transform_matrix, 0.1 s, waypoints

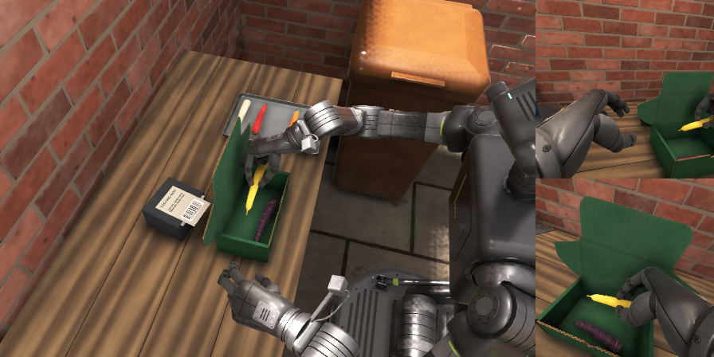R 569 -24 135, 15 43 -89, 99 0 16, 11, tips 15 31 124, 24 54 125, 6 60 125, -10 42 56, -22 42 51. L 513 243 198, 42 -64 -64, -89 -17 -42, 40, tips 15 -19 124, 24 -74 126, 6 -75 125, -10 -40 66, -21 -39 59. Base. Camera 417 543 935, 13 -58 -80, -97 -25 3
right matrix: -0.070 0.987 0.147 0.569 0.905 0.001 0.426 -0.024 0.421 0.163 -0.893 0.135; gripper: 0.011; thumb: 0.015 0.031 0.124; index: 0.024 0.054 0.125; middle: 0.006 0.060 0.125; ring: -0.010 0.042 0.056; little: -0.022 0.042 0.051
left matrix: -0.166 -0.891 0.422 0.513 -0.748 -0.165 -0.643 0.243 0.643 -0.422 -0.639 0.198; gripper: 0.040; thumb: 0.015 -0.019 0.124; index: 0.024 -0.074 0.126; middle: 0.006 -0.075 0.125; ring: -0.010 -0.040 0.066; little: -0.021 -0.039 0.059
base: 0.000 0.000 0.000

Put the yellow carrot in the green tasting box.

right matrix: -0.075 0.985 0.153 0.573 0.907 0.003 0.421 0.013 0.414 0.170 -0.894 0.132; gripper: 0.000; thumb: 0.017 0.046 0.119; index: 0.022 0.048 0.122; middle: 0.006 0.051 0.121
left matrix: -0.167 -0.894 0.415 0.513 -0.745 -0.162 -0.648 0.243 0.646 -0.417 -0.639 0.198; gripper: 0.041; thumb: 0.015 -0.020 0.124; ring: -0.010 -0.040 0.067
